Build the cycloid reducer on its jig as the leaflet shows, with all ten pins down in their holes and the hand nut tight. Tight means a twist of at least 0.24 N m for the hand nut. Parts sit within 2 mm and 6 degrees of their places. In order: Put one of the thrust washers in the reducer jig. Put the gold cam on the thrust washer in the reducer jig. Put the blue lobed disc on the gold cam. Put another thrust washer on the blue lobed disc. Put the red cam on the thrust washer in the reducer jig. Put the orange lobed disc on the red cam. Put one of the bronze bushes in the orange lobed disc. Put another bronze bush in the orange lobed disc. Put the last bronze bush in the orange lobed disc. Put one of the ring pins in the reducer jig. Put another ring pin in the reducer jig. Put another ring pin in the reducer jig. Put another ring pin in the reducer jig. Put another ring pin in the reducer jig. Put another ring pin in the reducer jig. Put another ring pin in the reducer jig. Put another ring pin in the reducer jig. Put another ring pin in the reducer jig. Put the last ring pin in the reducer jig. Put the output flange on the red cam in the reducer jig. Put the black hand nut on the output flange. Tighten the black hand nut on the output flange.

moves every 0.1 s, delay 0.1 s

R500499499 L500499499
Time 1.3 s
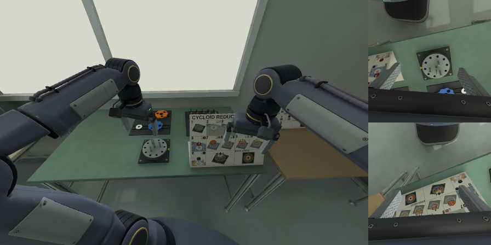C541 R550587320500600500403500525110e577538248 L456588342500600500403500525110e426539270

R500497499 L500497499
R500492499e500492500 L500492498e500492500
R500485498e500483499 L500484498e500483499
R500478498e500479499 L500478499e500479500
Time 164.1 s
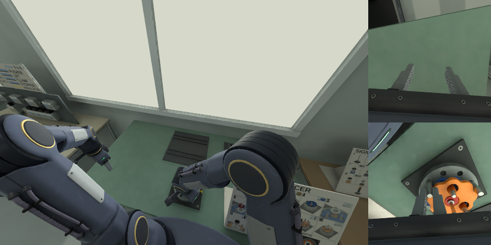C541 R504674313511599511428500570011e531548282 L398649338500600500413500549059e427541284

R501503499
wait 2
R501501499500500500510
R501501499500500500509
hold
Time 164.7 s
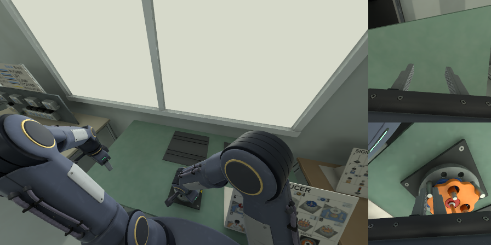C541 R504675313511599511428500570011e530549283 L398649338500600500413500549059e427541284

hold
hold
hold
R501495498
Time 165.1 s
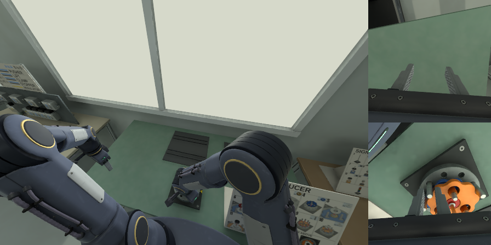C541 R504675313511599511428500570020e530549283 L398649338500600500413500549059e427541284

R501488499
R502479501
R505471504500501500500
R512472510499502501508
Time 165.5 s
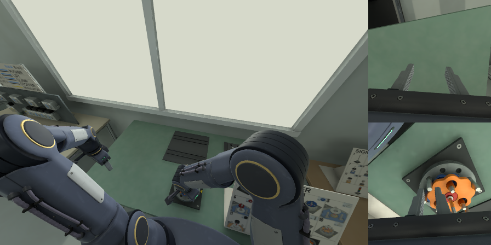C541 R505667314511599511429500570020e536545280 L398649338500600500413500549059e427541284

R520479518499503501500
R527490525499504501500
R531498530499504501500
R534502533499505501500
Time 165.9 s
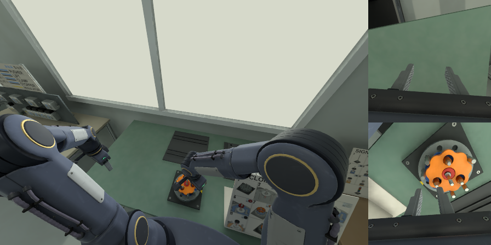C541 R514661323510599509432500573028e544544280 L398649338500600500413500549059e427541284

R537504534499505501500
R540504533499505501500
R543504532500505501500
R545504530500506501500e526511514
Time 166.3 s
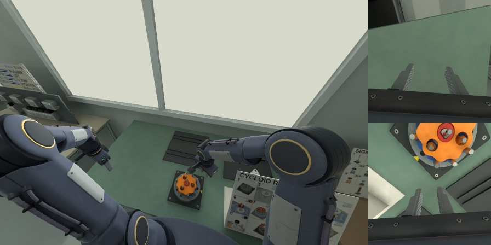C541 R532663339508599506438500579028e555549289 L397649338500600500413500549059e427541284

R547504528500506501500
R548504525499505501500
R548503522499505501500
R549503520500505502500
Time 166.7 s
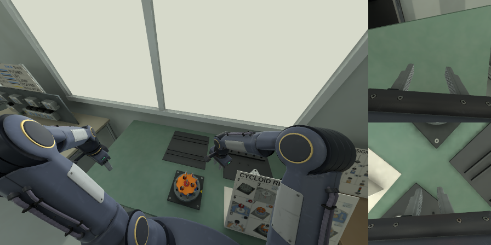C541 R550665350507600504444501583028e564552293 L397649338500600500413500549059e427541284

R550504519500505502500
R549504519500505501500
R549504520499506501500
R549504519499506501500
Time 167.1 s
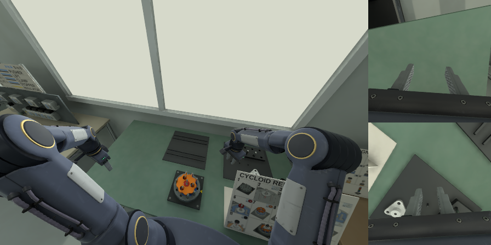C541 R571667358505600503451500587028e575558296 L397649338500600500413500549059e427541284

R550504519500505501500
R549503519500505501500
R550503520500505502500
R550504520500505502500
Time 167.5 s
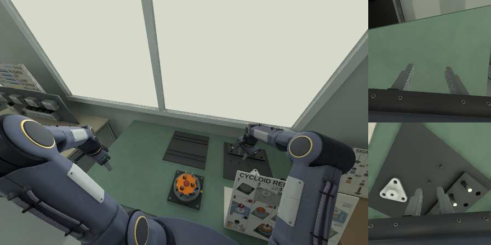C541 R593669368503600501458500591028e583566300 L397649338500600500413500549059e427541284

R548504519500505501500
R544504518500505501500
R540503515500505501500
R531502511
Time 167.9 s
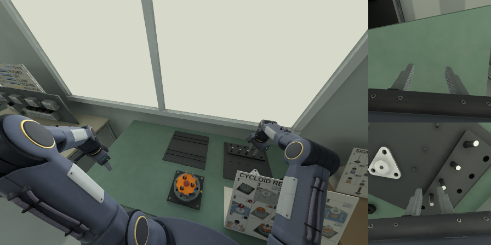C541 R613671376500600500465500594028e591580306 L397649338500600500413500549059e427541283

R520501508500502500500
R510500504
R504500501
hold
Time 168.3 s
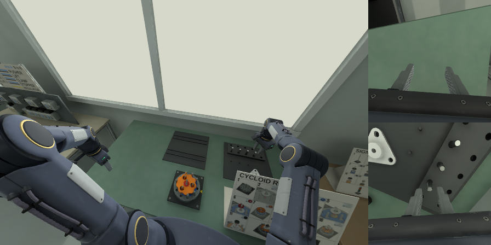C541 R621671379500600500468500595028e594589309 L397649338500600500413500549059e426541283

hold
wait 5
R500503499
R500508499
R500511499
